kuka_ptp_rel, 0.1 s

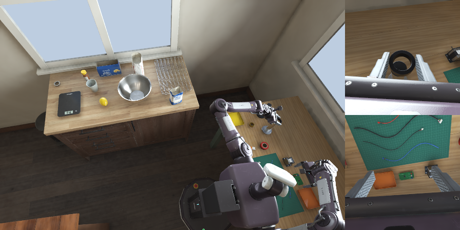R joints 154 -8 -133 94 -28 59 -158, 439 66 265, 0 0 -100, 0 100 0, 110. L joints 64 110 -74 112 -23 12 -93, 508 476 187, 79 -22 -57, -26 -97 0, 49. Torso joints 667. Base. Camera -395 -54 1427, 8 47 -88, 99 -13 3

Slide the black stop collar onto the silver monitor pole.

L: PTP_REL {A1 -0.20, A2 0.05, A3 -0.44, A4 -0.16, A5 0.56, A6 0.12, A7 -0.23}
L: GRIP(39.5)
